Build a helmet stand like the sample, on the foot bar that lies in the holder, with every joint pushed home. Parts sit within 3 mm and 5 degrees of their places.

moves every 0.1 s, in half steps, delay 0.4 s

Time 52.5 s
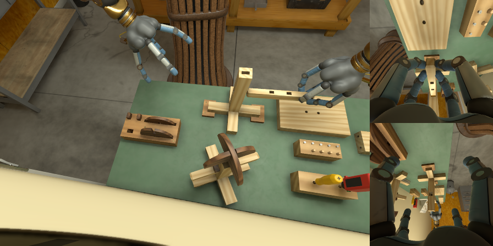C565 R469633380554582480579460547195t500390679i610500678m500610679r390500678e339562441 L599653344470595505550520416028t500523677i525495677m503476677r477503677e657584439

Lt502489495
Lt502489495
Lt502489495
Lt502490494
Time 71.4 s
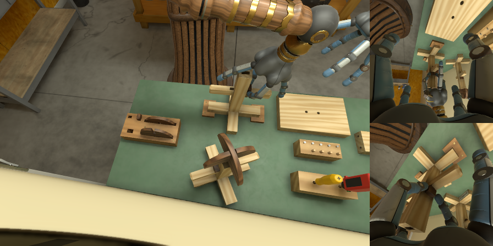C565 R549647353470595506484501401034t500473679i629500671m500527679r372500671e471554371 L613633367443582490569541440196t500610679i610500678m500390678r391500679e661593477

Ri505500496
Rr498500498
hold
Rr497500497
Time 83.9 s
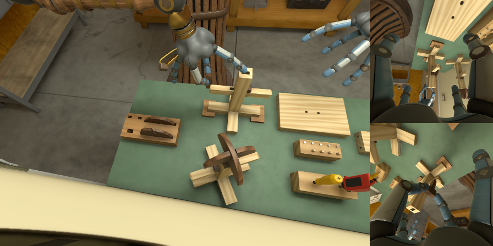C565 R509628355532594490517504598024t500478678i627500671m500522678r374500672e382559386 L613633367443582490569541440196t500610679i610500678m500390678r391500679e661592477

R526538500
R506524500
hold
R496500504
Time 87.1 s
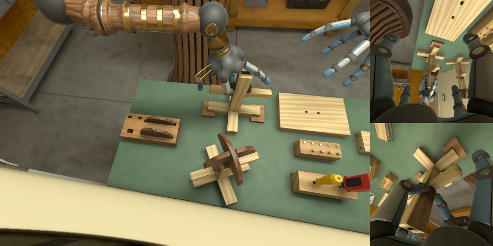C565 R530647356531595494517501598024t500478678i626500671m500522678r374500672e406569377 L613633367443582490569541440196t500610679i610500678m500390678r391500679e661592477

Rt500502499m500498499
Rt500499500m500499500
Rm500501500
Rt500498500m500502500
Rt500498500m500503500
Rt500497500m500503500
Rt500492500i508500495m500508500r492500495
Ri512500493r487500491
Rt500494500i512500492m500506500r485500489
Ri511500492r488500491
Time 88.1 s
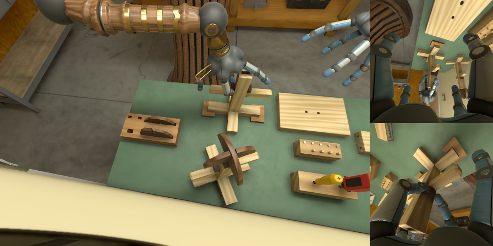C565 R530647356531595493517501598029t500476678i626500671m500525679r374500672e406569377 L613633367443582490569541440196t500610679i610500678m500390678r391500679e661592477

Ri509500493r492500494
Rr495500496
hold
Ri501500499
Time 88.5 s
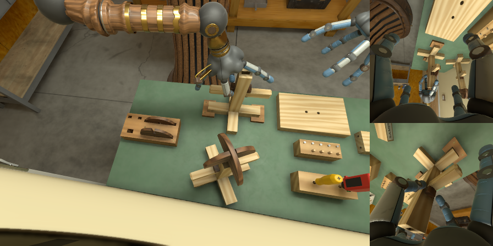C565 R530647356531595493517501598044t500468678i637500664m500532679r361500663e406569377 L613633367443582490569541440196t500610679i610500678m500390678r391500679e661592477

R492486502r498500498
R486466504
R464458509
R432466515
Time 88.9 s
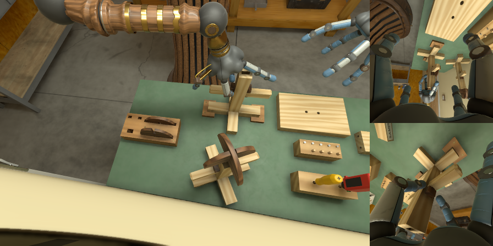C565 R530647356531595493517501598045t500468678i646500658m500532679r356500659e406569377 L613633367443582490569541440196t500610679i610500678m500390678r391500679e661592477

R410474517e424478529
R404478517
R416482517
R438488513
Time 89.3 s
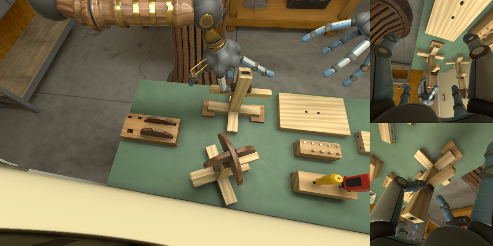C565 R525641357531595493518501598045t500468678i646500658m500532679r356500659e402567378 L614633367443582490569541440196t500610679i610500678m500390678r391500679e661592477

R462492509502500502500
R484496504
hold
hold
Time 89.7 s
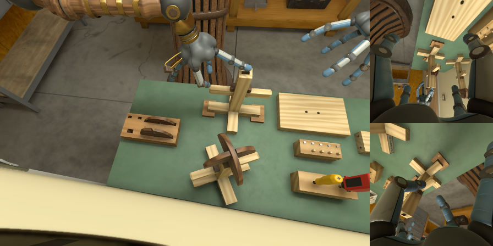C565 R506637360532595493518502598045t500468678i646500658m500532679r356500659e384563386 L613633367443582490569541440196t500610679i610500678m500390678r391500679e661592477

hold
hold
hold
R496500502
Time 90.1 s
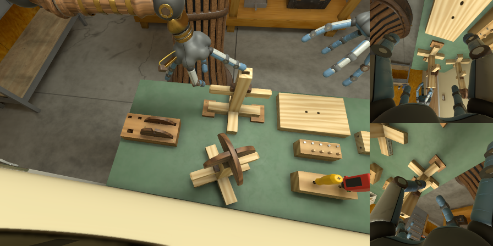C565 R503636360531595494517501598045t500468678i646500658m500532679r356500659e380562388 L614633367443582490569541441196t500610679i610500678m500390678r391500679e661592477

R496500502
hold
hold
Rt500496502i498500502m500504502r499500499
Rt500477507i490500508m500523506r507500506
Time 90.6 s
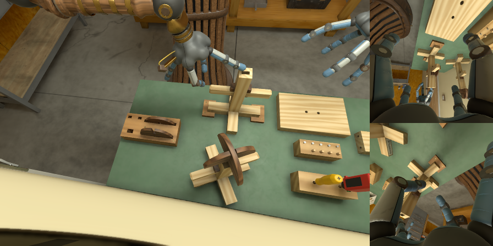C565 R503636360531595494518501598045t500468678i646500658m500532679r356500659e380562389 L613633367443582490569541440196t500610679i610500678m500390678r391500679e661592477

Rt500454507i477500515m500550506r520500513
Rt500440501i469500518m500566500r527500516
Rt500447495i473500514m500557495r527500514
Rt500466494m500535493r518500508
Rt500482495r513500505
Rr514500505
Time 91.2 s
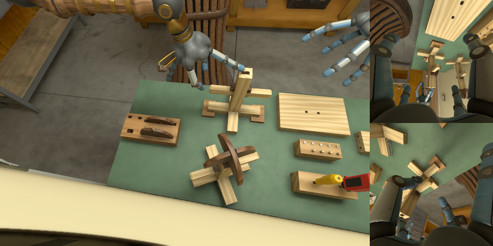C565 R503636361531595494518501598087t500446685i637500665m500553685r363500665e380562389 L613633367443582490569541440196t500610679i610500678m500390678r391500679e661592477

Ri499500500r514500505
Rt500501500r515500506
Rr516500506
Rr517500506
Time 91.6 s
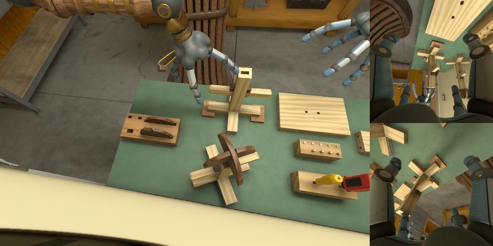C565 R503636361532595493518501598195t500392680i611500679m500608680r381500675e379562389 L613633367443582490569541440196t500610679i610500678m500390678r391500679e661592477

R492496502t500506500i495500500m500494500r515500504
R482480502502504506500t500511500i489500500m500489500r518500503
R474476496506514504500t500511500i488500500m500489500r516500502
R470486488510526500500t500508499i489500499m500490499r511500499
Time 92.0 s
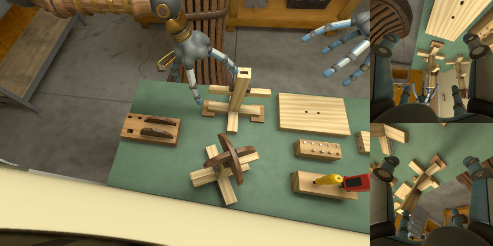C565 R503635360533594493518501598195t500390679i609500679m500610679r384500676e379563390 L613633367443582490569541440196t500610679i610500678m500390678r391500679e661592477

R466498482512532496500t500506499i489500499m500490499r510500499
R464504483514534496500t500505500i488500500m500489500r511500500e478512520
R464504483514534496500t500506500i487500500m500488500r512500500e480508518
R466504480512534494500t500507500i487500500m500488500r512500500
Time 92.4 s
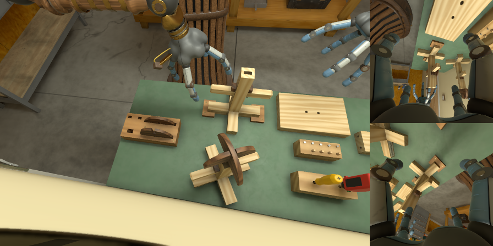C565 R500632360532595493522499597180t500400679i599500679m500600679r401500680e377561391 L613633367443582490569541440196t500610679i610500678m500390678r391500679e661592477

R466504480512534494500t500508500i487500500m500488500r512500500
R466506482512534496500t500509500i487500500m500488500r512500500
R464506483512534496500t500509500i487500500m500488500r512500500
R464504481512534494500t500509500i488500500m500488500r512500500
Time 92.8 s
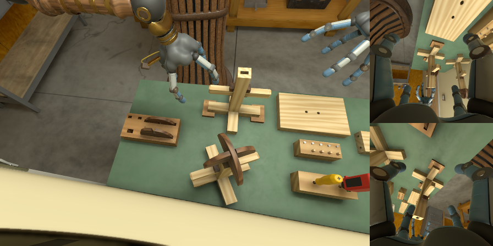C565 R493633356533594495546489588160t500407679i586500679m500587679r414500679e371563395 L613633367443582490569541440196t500610679i610500678m500390678r391500679e661592477

R466504480512534494500t500510500i488500500m500488500r512500500
R466506482512534496500t500510500i488500500m500488500r512500500e486510518
R464508483514534496500t500510500i488500500m500488500r512500500e486508518
R464508481514532494500t500512500i488500500m500488500r512500500e488514518
